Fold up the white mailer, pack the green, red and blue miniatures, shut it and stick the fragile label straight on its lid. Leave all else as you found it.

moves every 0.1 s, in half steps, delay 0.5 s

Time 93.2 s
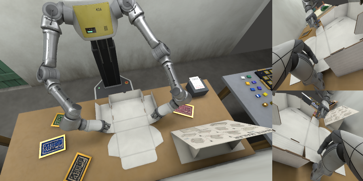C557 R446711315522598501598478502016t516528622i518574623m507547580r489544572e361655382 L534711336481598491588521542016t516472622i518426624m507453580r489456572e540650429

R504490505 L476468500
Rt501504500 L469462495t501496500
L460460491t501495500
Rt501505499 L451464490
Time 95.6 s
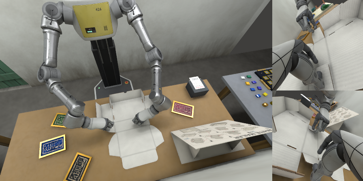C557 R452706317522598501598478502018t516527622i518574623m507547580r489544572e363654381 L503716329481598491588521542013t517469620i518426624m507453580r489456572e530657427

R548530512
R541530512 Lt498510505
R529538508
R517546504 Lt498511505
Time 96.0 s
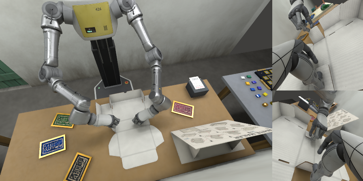C557 R463700319522598501598478502017t516527622i518574623m507547580r489544572e369652380 L503715329481598491588521542014t516470621i518426624m507453580r489456572e529657427

R508546503
R503538502 Lt498512505
R499522502t500499500
Lt498513505
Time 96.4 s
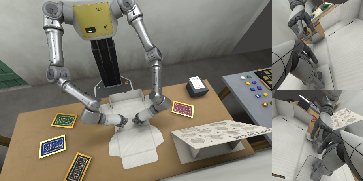C557 R474706322522598501598478502016t516528622i518574623m507547580r489544572e379653381 L503715329481598491588521543014t516470621i518426624m507453580r489456572e530657427

R499510502t499497502
Lt498513504
R499502502t499495503 L502510504
R484478498 L514484508
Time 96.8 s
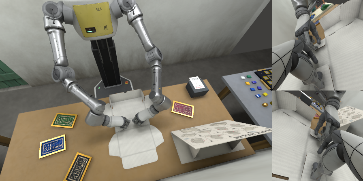C557 R476715322522598501598478502014t516530621i518574623m507547580r489544572e385655383 L503715329481598491588521543014t516470622i518426624m507453580r489456572e529657427

R467450494500500500500t499494503 L531458512t498513503
R450440491498500506500 L546444515501500496500
R440446492499500512500t500500499 L553446518504500488500t501497499
R445446491500500514500t501502498e469462475 L547444516506500487500t502491497
R458442490501498513500 L532438510506500487500t502490497
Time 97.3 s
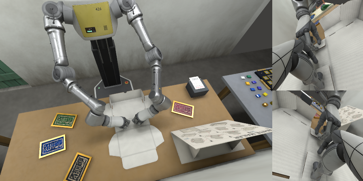C557 R476716322522598501598478502014t516530621i518574623m507547580r489544572e385655383 L503715329481598491588521542015t516471623i518426624m507453580r489456572e529657426

R456452496499488509500 L501442516506502487500
R448468505495478504500t500501500 L466452527506504487500t501496499e518486506
R440474509493472503500 L435464540506504487500
R441476510494472501500 L423474543505504489500
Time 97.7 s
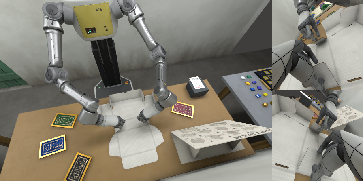C557 R467706320517599500599483502019t515525624i518574623m507547580r489544572e373653380 L513706331485599492589516543027t514483626i518426624m507453580r489456572e537654430

R465484507497484500500 L448486529503504495500
R488496504500494500500 L481496509
hold
hold
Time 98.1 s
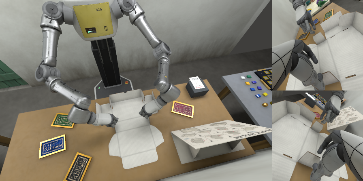C557 R456696319510599499599490511017t516527622i518574623m507547580r489544572e365647377 L514694335495600497590506542017t516473623i518426624m507453580r489456572e543650432

L498498503500500500500
L497496505
hold
R498498503
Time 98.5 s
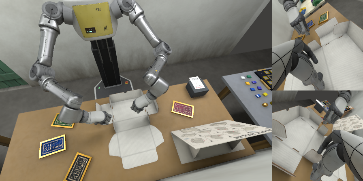C557 R448693320510599497597491524016t516528622i518574623m507547580r489544572e360645376 L504690341500600500592500540016t516472622i518426624m507453580r489456572e544651434

hold
hold
hold
hold
